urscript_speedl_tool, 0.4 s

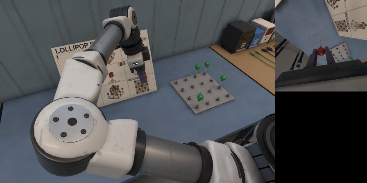R 14 422 485, 26 96 1, -4 0 100, 26. Base. Camera 636, -1 72 70, 100 2 0

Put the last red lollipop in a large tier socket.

speedl(in_tool([0.211, -0.115, -0.132, -0.09, 0.02, -0.30]), a=5)
rq_move(202)
set_base([0.000, 0.000, 0.000])
